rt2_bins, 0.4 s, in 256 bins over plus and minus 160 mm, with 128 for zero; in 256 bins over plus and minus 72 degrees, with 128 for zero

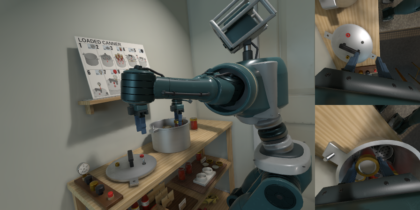R 454 -38 136, 2 4 -100, -81 58 0, 58. L 395 329 202, -2 1 -100, -94 35 2, 50. Base. Camera -151 789 397, 68 -73 -13, -74 -67 -12

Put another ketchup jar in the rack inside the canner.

0 128 128 117 128 128 128 144 128 128 128 128 128 128 139 128 128 128
